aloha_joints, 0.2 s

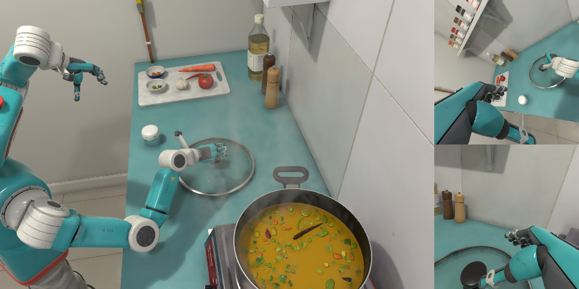R joints 44 27 -17 88 3 -59 82, 519 -219 129, 69 31 -66, 58 -78 23, 60, tips 10 -5 82, 14 64 84, 3 67 83, -8 67 80, -18 66 69. L joints 143 -7 -65 54 84 -116 62, 295 -60 414, 0 0 -100, -100 0 0, 63, tips 10 8 81, 14 -69 82, 3 -70 83, -8 -70 80, -19 -69 68. Torso joints 354. Camera -53 -724 872, 55 47 -69, 60 -79 -6
[2.488, -0.123, -1.129, 0.936, 1.470, -2.017, 1.078, 1.00, 0.010, 0.008, 0.081, 0.014, -0.069, 0.082, 0.003, -0.070, 0.083, -0.008, -0.070, 0.080, -0.019, -0.069, 0.068, 0.768, 0.465, -0.295, 1.539, 0.052, -1.025, 1.434, 0.95, 0.010, -0.005, 0.082, 0.014, 0.064, 0.084, 0.003, 0.067, 0.083, -0.008, 0.067, 0.080, -0.018, 0.066, 0.069, 0.354]

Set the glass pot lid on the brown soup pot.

[2.488, -0.123, -1.129, 0.936, 1.470, -2.017, 1.078, 1.00, 0.010, 0.008, 0.081, 0.014, -0.069, 0.082, 0.003, -0.070, 0.083, -0.008, -0.070, 0.080, -0.019, -0.069, 0.068, 0.749, 0.457, -0.302, 1.507, 0.046, -0.994, 1.431, 0.95, 0.010, -0.005, 0.082, 0.014, 0.066, 0.082, 0.003, 0.067, 0.083, -0.008, 0.067, 0.080, -0.018, 0.066, 0.069, 0.354]
